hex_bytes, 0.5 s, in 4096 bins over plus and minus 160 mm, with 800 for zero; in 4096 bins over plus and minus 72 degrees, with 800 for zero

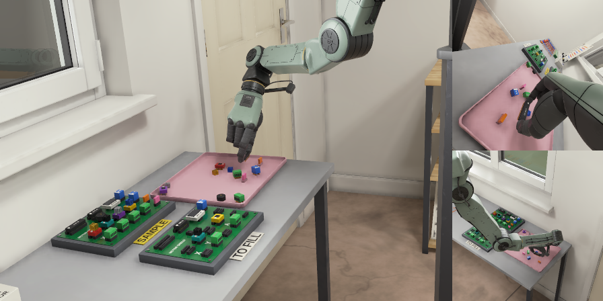R 7 523 1521, -20 98 6, -31 -1 -95, 28, tips 19 23 148, 19 88 150, 8 53 80, -13 49 72. Camera 576, -3 32 95, 100 9 0

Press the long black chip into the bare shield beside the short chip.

74AE4B6CB808801845E228008008008008008008008137E080080A7E1
